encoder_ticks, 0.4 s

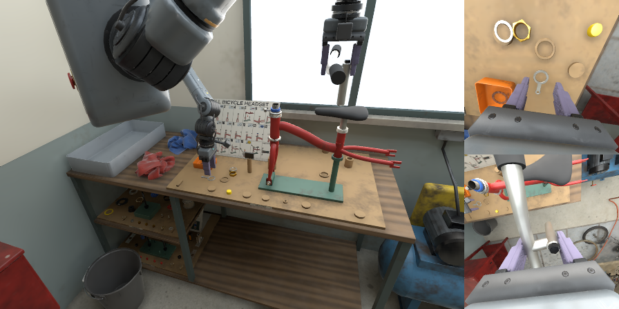R joints 138 30 -131 96 -73 38 -73, 514 -240 539, 0 0 -100, 64 -77 1, 61. L joints 70 37 -126 107 -47 -28 -75, 302 200 67, 0 0 -100, -76 -65 0, 50. Torso joints 522. Base. Camera -79 -694 698, 42 75 -50, 85 -52 -6
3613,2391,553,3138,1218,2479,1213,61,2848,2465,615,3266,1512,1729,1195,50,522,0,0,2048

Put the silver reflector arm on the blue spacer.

3615,2390,553,3136,1217,2481,1210,51,2829,2456,611,3236,1538,1729,1174,50,522,0,0,2048
